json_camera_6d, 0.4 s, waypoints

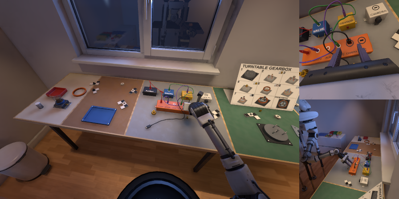R 265 42 769, 13 -4 99, 98 13 -13, 49. Base. Head 10 44. Camera 1410, 0 -72 -69
{"arm": {"position": [0.265, 0.042, 0.769], "rotation": [0.127, -0.990, -0.062, 0.983, 0.134, -0.127], "gripper": 0.049}, "base": [0.000, 0.000, 0.000], "head": [0.174, 0.768]}

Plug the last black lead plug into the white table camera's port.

{"arm": {"position": [0.222, 0.032, 0.679], "rotation": [0.407, -0.876, 0.260, 0.911, 0.370, -0.181], "gripper": 0.049}, "base": [0.000, 0.000, 0.000], "head": [0.176, 0.769]}
